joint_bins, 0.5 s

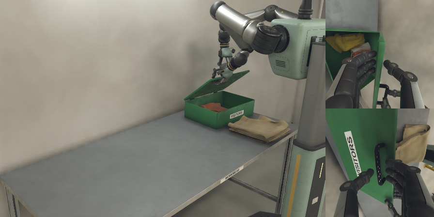R joints 109 -5 -130 57 -72 46 -42, 609 -39 342, -17 -2 -99, -97 -17 17, 27, tips 0 -23 145, 23 21 146, 0 21 147, -23 21 146. L joints 112 4 -132 124 -75 -41 43, 545 105 310, 74 11 -67, 65 13 75, 17, tips 0 18 145, 23 -16 147, 0 -17 147, -23 -16 147. Torso joints 905. Base. Camera -945 1437 814, 80 -50 -34, -53 -85 2

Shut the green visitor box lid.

122 133 132 135 133 117 134 47 128 129 128 128 127 128 128 126 128 128 127 128 128 128 128 128 128 128 128 33 128 128 128 128 128 128 128 128 128 128 128 128 128 128 128 128
